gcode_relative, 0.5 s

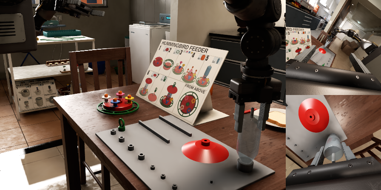R 498 -608 132, 0 0 -100, 89 -45 0, 53. L 443 97 411, 11 -99 -7, -92 -13 36, 110. Base. Camera -110 -943 422, 59 75 -31, 78 -62 0

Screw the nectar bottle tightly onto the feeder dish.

T1 G91 G1 X0.3 Y0.4 Z27.9 A0.0 B0.0 C0.0 S43.2
